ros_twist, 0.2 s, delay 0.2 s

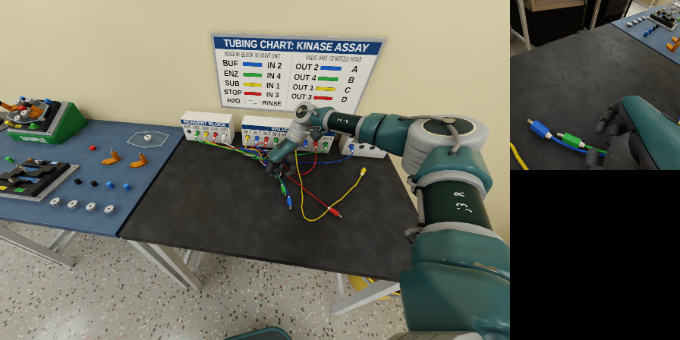R 539 -198 34, -31 -9 -95, 3 99 -10, 10, tips 17 29 106, 17 65 108, 7 43 74, -10 40 66, -21 39 59. Base. Head -12 46. Camera 134 -20 528, 68 -14 -72, -20 -98 0

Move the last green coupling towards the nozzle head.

twist: {linear: {x: -0.006, y: 0.006, z: -0.062}, angular: {x: 0.00, y: 0.00, z: 0.00}}
gripper: {position: 0.010}
thumb: {thumb_x: 0.000, thumb_y: 0.000, thumb_z: 0.000}
index: {index_x: 0.000, index_y: 0.000, index_z: 0.000}
middle: {middle_x: 0.000, middle_y: 0.000, middle_z: 0.000}
ring: {ring_x: 0.000, ring_y: 0.000, ring_z: 0.000}
little: {little_x: 0.000, little_y: 0.000, little_z: 0.000}
cmd_vel: {linear: {x: 0.000, y: 0.000}, angular: {z: 0.00}}
head: {pan: 0.00, tilt: 0.00}
